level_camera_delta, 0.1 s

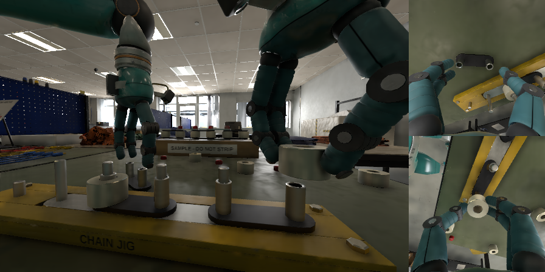R 87 18 125, 0 100 1, -32 -1 95, 30, tips 0 -24 145, 12 23 146, -12 23 146. L -126 45 264, -1 100 1, 71 1 -70, 82, tips 0 50 145, 12 -49 146, -12 -49 147. Base. Camera 102, 0 5 100, 100 0 0

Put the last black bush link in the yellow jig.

R495504498500500501485t500511496i500491497m500491497 L500500500500500500501t500500500i500500500m500500500 B500500500
